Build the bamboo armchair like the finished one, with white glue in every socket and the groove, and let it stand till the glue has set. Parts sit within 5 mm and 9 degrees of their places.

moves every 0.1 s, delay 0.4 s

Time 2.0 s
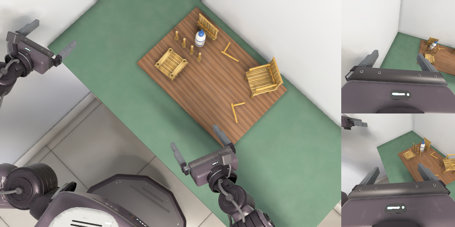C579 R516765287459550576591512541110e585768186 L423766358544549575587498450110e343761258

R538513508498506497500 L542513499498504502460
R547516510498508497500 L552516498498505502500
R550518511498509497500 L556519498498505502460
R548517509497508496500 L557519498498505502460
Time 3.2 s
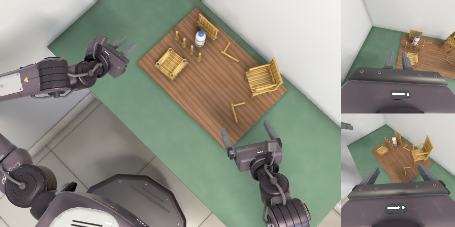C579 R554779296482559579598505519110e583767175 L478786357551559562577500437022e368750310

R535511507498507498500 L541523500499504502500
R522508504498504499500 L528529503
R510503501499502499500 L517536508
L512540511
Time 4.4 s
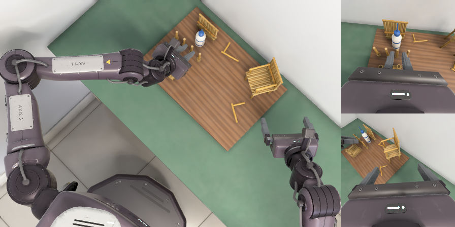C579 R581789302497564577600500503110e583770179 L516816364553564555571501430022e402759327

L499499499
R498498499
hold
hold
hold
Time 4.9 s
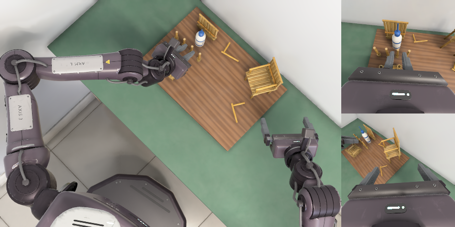C579 R581789302497564577600500503110e583770179 L516815364553564555571501430022e402759327

L504505505
L508511510
L509513511
L508511509e511502502
L504505505
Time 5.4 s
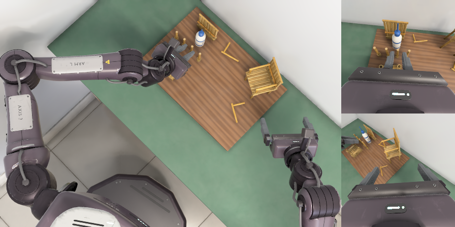C579 R581789302497564577600500503110e583770179 L516816364554564555571501430022e403759327

hold
hold
L499499500
R499499499500500500460 L499499500500500500478
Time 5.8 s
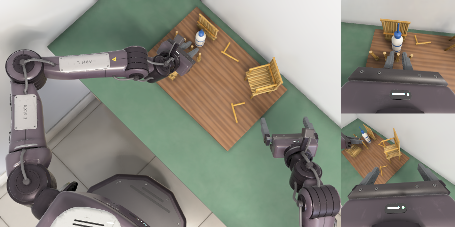C579 R581789302497564577600500503110e583769179 L520821369553564555571501430022e407760328

R499499499500500500460
R499499499500500500460
hold
hold
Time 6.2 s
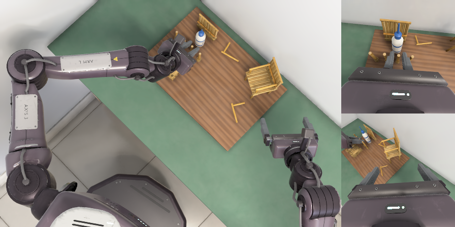C579 R581789302497564577600500503110e583769179 L520821369553564555571501430022e407760328

R499499500500500500460
R499499500500500500460
hold
hold
hold
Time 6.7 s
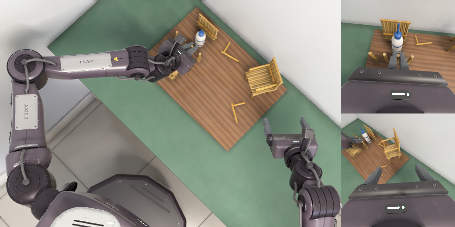C579 R581789302497564576600500503073e583769179 L520821369553564555571501430007e407760328

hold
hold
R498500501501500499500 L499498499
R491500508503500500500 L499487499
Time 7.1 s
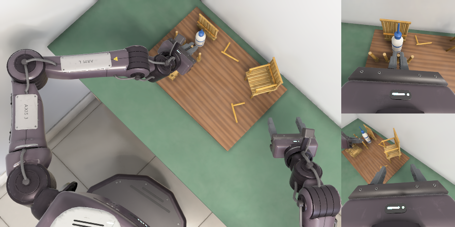C579 R581789302497564576600501503048e583769179 L520821369553564555571501430007e407760328

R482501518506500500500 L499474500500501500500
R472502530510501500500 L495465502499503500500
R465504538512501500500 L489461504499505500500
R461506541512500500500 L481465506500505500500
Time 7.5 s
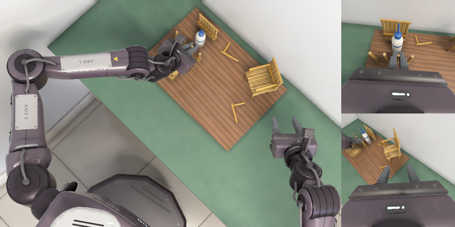C579 R580789304497563578600500503048e583770180 L520819369554564555571501430007e407760328

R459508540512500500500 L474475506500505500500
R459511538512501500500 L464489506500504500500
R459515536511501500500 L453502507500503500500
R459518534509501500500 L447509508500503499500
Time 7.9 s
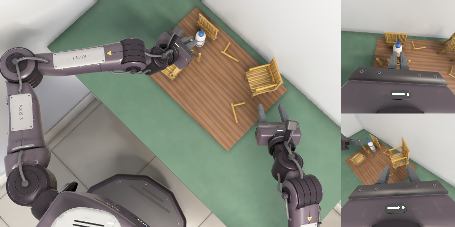C579 R568791317498552586600500503048e581780189 L517805370556564552568500426007e401754327

R458519534508500500500 L445510509500503499500
R460521534509500500500 L445511510500502500500
R462524534509500500500 L446511511500502501500
R468528535508501500500 L448512511
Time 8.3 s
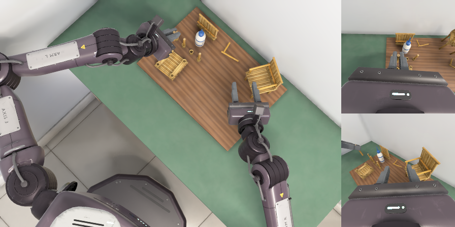C579 R548798336499536593600500501048e574792200 L497803374560564548563500422007e382754320

R474530535507501500500 L452511512500501500500
R481530534506500499500 L463509509
R487525531505500499500 L476505506
R494516526504500500500 L489502502
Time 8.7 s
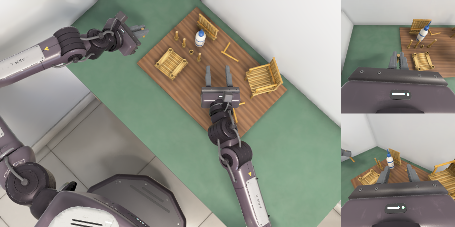C579 R532808352499525597600501501048e563802213 L473808379561564547561500421007e366754308

R499507521
R501502511
hold
R500499499
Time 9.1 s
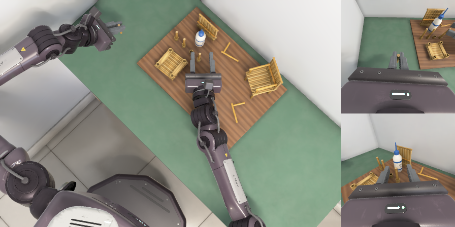C579 R525819365499518598600500501048e553805225 L461811383561564546560500420007e361754303

hold
L500499499
hold
R502499498
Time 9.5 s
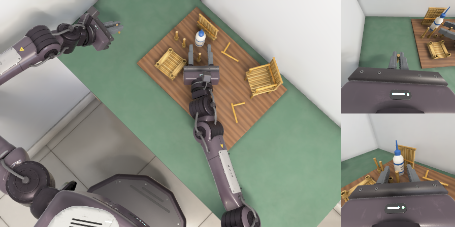C579 R525820369499517599600500501048e551805228 L461811382561564546560500420007e360754303

hold
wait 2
R500501508
R500502518
R500502520
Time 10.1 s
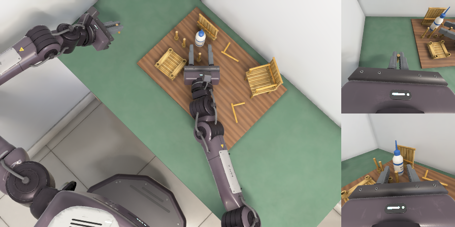C579 R525820369499517599600500501048e551805228 L461811382561564546560500420007e360754303

R500502517 L500499499500501500500
R500501509
hold
hold
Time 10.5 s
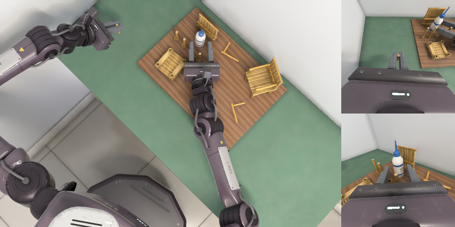C579 R525821376499517599600500501048e548803234 L461811383561565546560500420007e361754303

hold
R500499498500500500480
hold
hold
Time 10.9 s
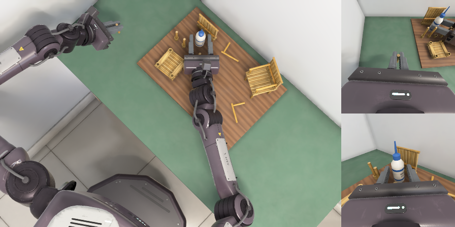C579 R525821378499517599600500501048e546802236 L461811382561565546560500420007e360754303

hold
hold
hold
R501497499
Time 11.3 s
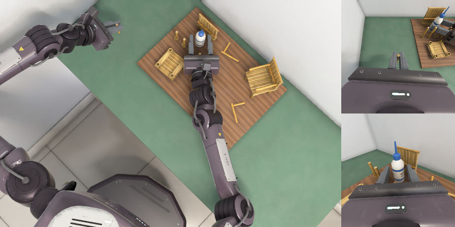C579 R525821378499517598600500501032e546802236 L461811383561565546560500420007e360754303

R501488499500500500496
R501478498500500502500
R503475497500499510500
R505475495500498520500
R504475492498498531500
R501477489496497539500e495510492
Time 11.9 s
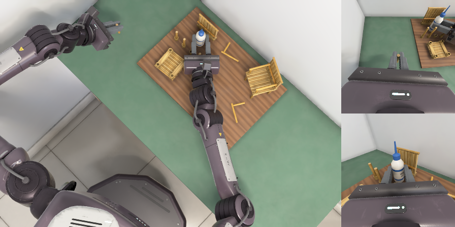C579 R525818378499517598600500501031e548801236 L461811383561565545560500420007e360754303

R494482486495497543500
R486490484493498544500
R483493484491498545500 L500499499
R483494484490498545500
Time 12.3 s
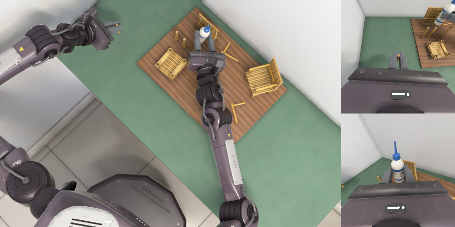C579 R527808376490518598593536503031e549804232 L461811382561565545560500420007e360754303

R484494484488498543500
R484494484486498542500
R484494484484498542500
R483494483482497542500
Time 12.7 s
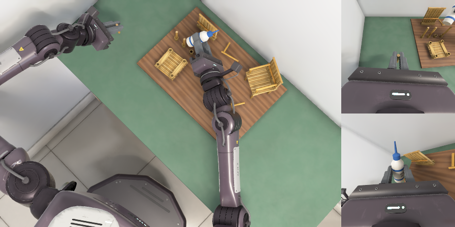C579 R521803370474517595549587498031e542810229 L461811383561565546560500420007e361754303

R483494483481497542500e478504507
R484494484479498541500e477502508
R483495484477498539500
R481496484477498539500
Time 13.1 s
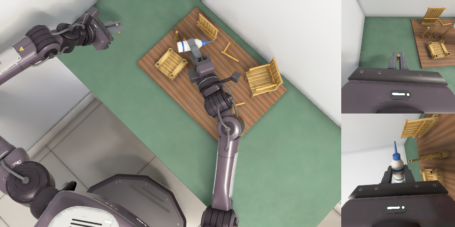C579 R513801362458517589480594473031e533814229 L461811383561565546560500420007e361754303

R480498486476500538500
R480499489476501534500e490500503
R483503492481501527500e502501499
R489507494486501519500e503502497
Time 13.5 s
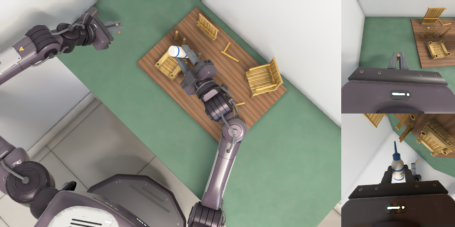C579 R506799356447517583438559449031e523815231 L461811383561565546560500420007e361754303

R495513496493500510500
R498516498498500503500
R500511499
hold
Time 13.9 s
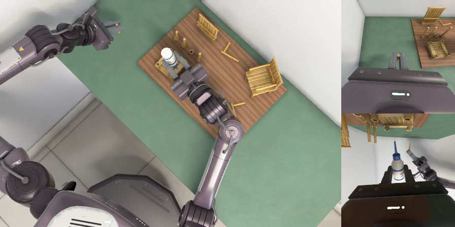C579 R498801352440516578421503439031e521816230 L461811383561565546560500420007e361754303

hold
hold
hold
R500502498
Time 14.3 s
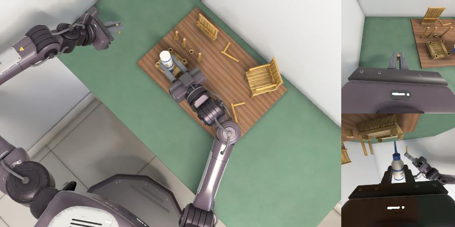C579 R497806352439516578421500439031e520817229 L461811383561565545560500420007e361754303

R499506498
R500507498
R500506499
hold
R500499499
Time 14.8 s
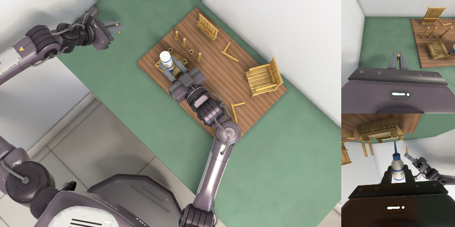C579 R497808352439516578421500439031e520818228 L461811383561565546560500420007e361754303

R500492498
R499486499
R494488504e504495507
R486493510e506494509
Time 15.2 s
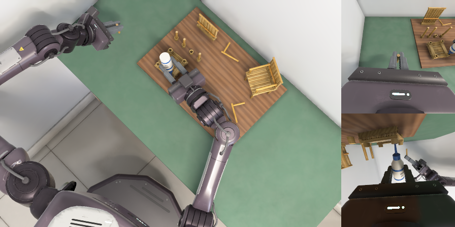C579 R497809352439516578421500439031e520818228 L461811383561565546560500420007e361754303

R480498516e501492512
R476500519e499491514
R480500514e501492511
R489500507e503495507
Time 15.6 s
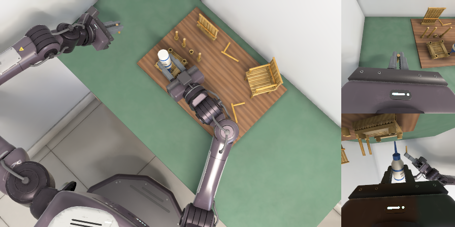C579 R493805355439516578421500439031e521816230 L461811383561565546560500420007e361754303

R497500502
hold
hold
hold
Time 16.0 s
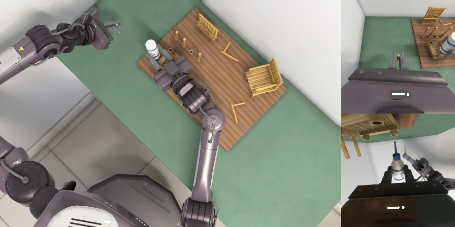C579 R485806361439516578421500439031e522814234 L461811383561565545560500420007e361754303

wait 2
R500502498
R499506498
R500508499
R500507499
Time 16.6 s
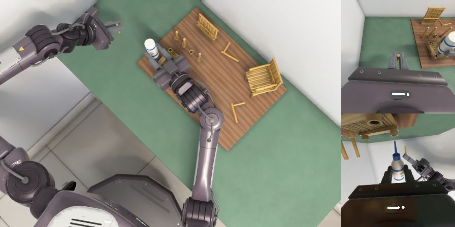C579 R486806361439516578421500439031e522813234 L461811383561565546560500420007e361754303

hold
R500499498
R501491499
R502486500
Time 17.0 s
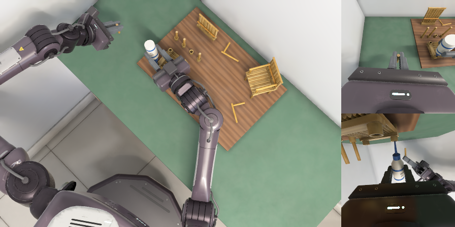C579 R485809361439516578421500439031e522814234 L461811383561565546560500420007e361754303

R506488506
R512494513
R519498521
R522499524
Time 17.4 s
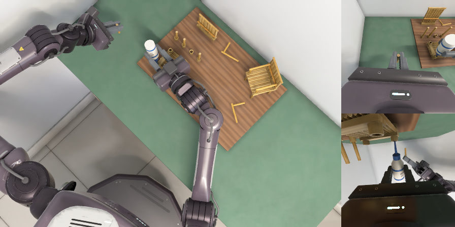C579 R486806362440516578421500439031e522813234 L461811383561565546560500420007e361754303

R517499518
R510500510
R505500503
hold
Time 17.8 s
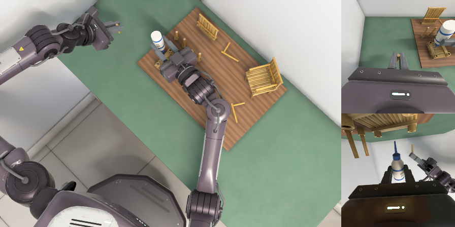C579 R493805371439516578421500438031e527806242 L461811383561565546560500420007e361754303

hold
hold
R500503499
R500506499
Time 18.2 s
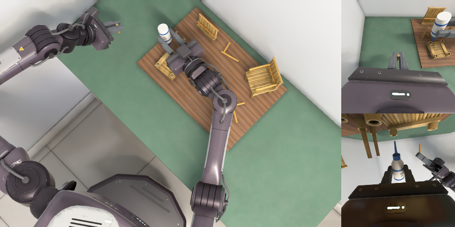C579 R496806374439516578421500439031e528803245 L461811382561565546560500420007e361754303

R500507498
R500507498
hold
R500499498
R500491498
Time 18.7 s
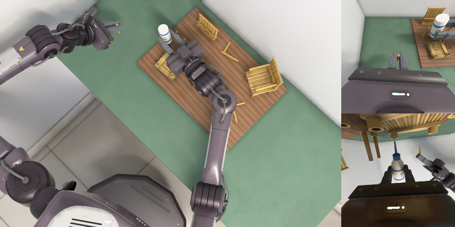C579 R496808374439516578421500439031e528803245 L461811383561565546560500420007e361754303

R501486497
R507488493
R514494487
R522497481
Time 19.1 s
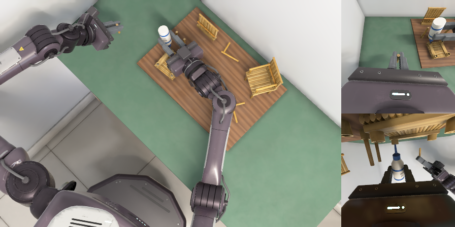C579 R496809374439516578421500439031e528803245 L461811383561565546560500420007e361754303

R524498478
R519500482
R511501489
R504500495
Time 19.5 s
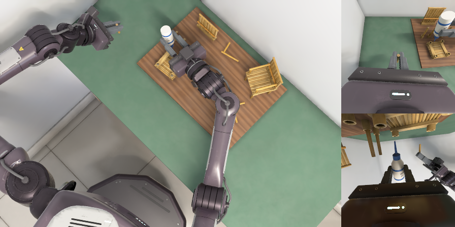C579 R501805369440516578421500439031e531805241 L461811383561565545560500420007e361754303

R501499498
hold
hold
R500503499
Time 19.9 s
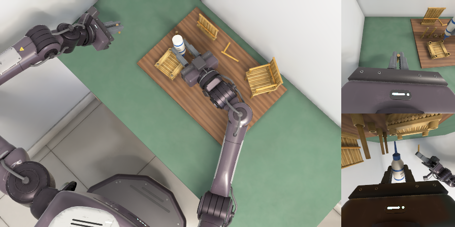C579 R507806364439516578421500439031e534807238 L461811383561565546560500420007e361754303

R500506499
R500508499
R500507499
hold
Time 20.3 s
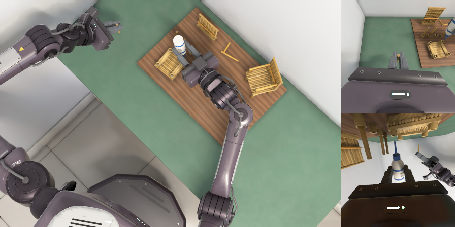C579 R507806364439516578421500439031e534807238 L461811383561565546560500420007e361754303

R500500498
hold
hold
hold
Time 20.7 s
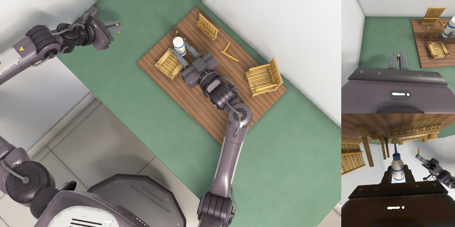C579 R507809364439516578421500439031e533808238 L461811383561565546560500420007e361754303

R500491499
R501483498 L502499498
R503482493504499496500 L511498494
R507486488508498490500 L523498489
R513489479514498481500 L536497483500500501500
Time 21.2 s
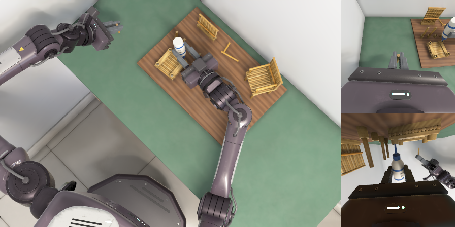C579 R507807364439516578421500439031e534808238 L461811383561565546560500420007e361754303

R517490471520497473500e515510477 L545497479500500502500e524500523
R520490466523496469500 L550496477
R521489465524495467500 L551496477501500502500
R520489464524495466500 L551497477500500502500
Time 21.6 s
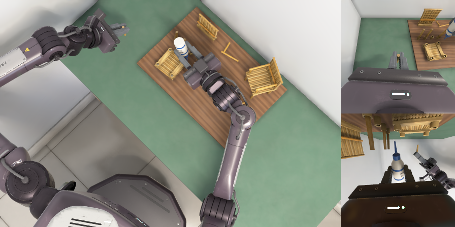C579 R511802358441517579426527439031e537809234 L473811377561565545559500420007e364754307

R520489464524495465500 L550496478500500502500
R521489464524495465500 L548497478500500502500e545499522
R521489464524495465500 L545497479e544497518
R521489464523495465500 L535499483500500501500
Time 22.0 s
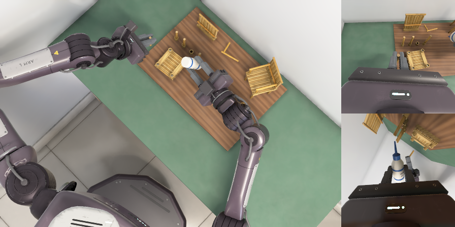C579 R519798345444517581452573452031e547813219 L493810369559567545559502420007e379755318

R521488465522495464500 L524503488
R520488465522495464500e516486463 L512509494
R520490465522495464500 L503514497
R520490465522495464500 L499509499
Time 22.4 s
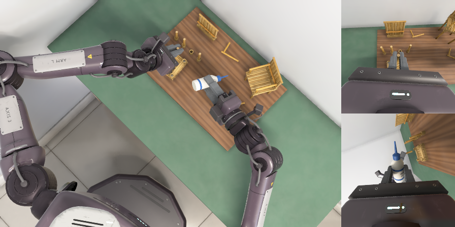C579 R529794329447517583503598482031e558812203 L512809361558568545559503420007e396754326

R520490465521494464500 L499503499
R521489465520494463500
R521489465520495463500e507477460
R520490466520495464500e503477461
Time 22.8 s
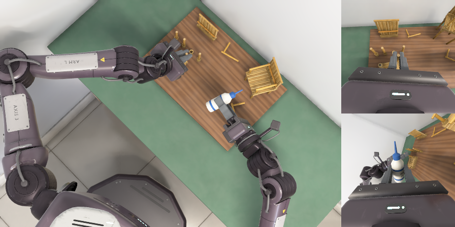C579 R538789314451517585555582515031e565805185 L515814359558568545559503420007e400755327

R517491469518495467500e501477465
R513492476513496474500e499482474
R509494484509498483500e498489484
R504497492505499492500
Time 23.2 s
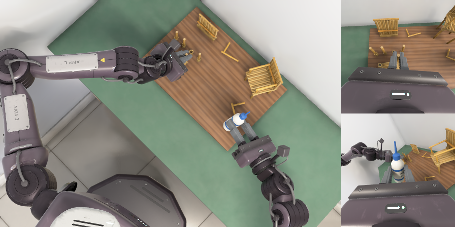C579 R548785298454518587586532539031e568794166 L515814359558568545559503420007e400756327

hold
hold
hold
hold
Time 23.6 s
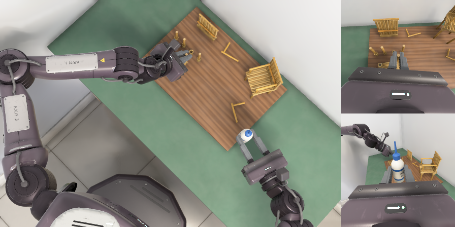C579 R552782291455518588589500545031e567788157 L515814359558568545559503420007e400756327

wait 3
L499499500499500501500
L498500501
R499499499500500499500 L498503500499500501500
L498506499
L499507499
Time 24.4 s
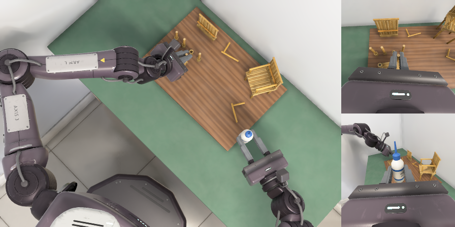C579 R552782291455518588589501545031e567788157 L515814359557569545559503420007e400755327

L499507500
L499503500
hold
R499500499
